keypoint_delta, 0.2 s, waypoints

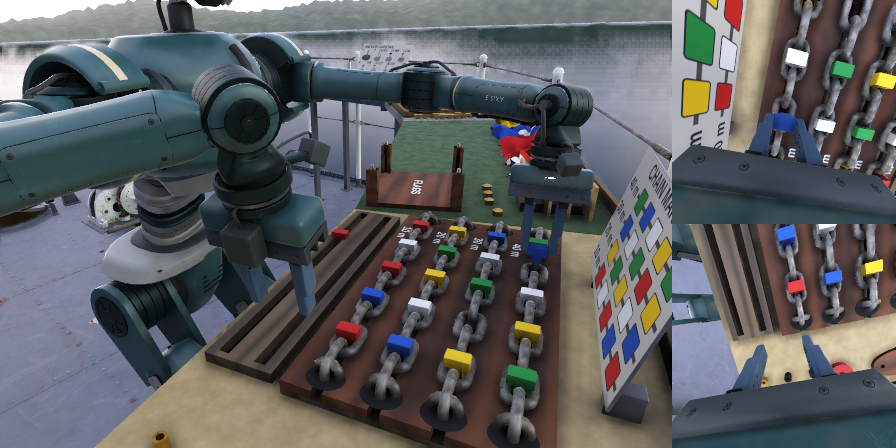R -66 265 405, 8 98 19, 91 1 -42, 50. L 309 326 623, -9 98 -18, -90 0 43, 29. Base. Camera 399, -1 41 91, 100 3 0

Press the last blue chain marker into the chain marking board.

L500507500512500494488500506
